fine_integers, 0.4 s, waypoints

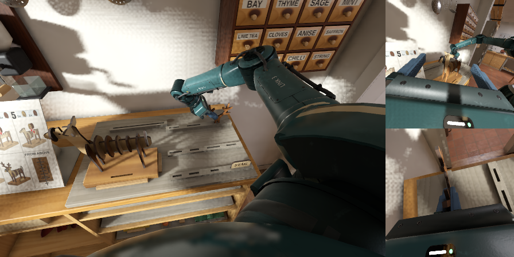R 468 -491 76, -36 -61 -71, -87 50 0, 6. L 539 213 279, 12 -99 10, -99 -12 1, 110. Base. Head -40 44. Camera 93 -53 541, 56 -46 -69, -64 -77 0
46777,-49145,7605,12084,-20919,4943,569,53878,21293,27911,12159,-10756,13416,11000,0,0,0,-6936,7611

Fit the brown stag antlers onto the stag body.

48963,-36845,16906,16911,-18162,6952,22,53882,21299,27904,12160,-10756,13416,11000,-7,4,2,-6932,7613
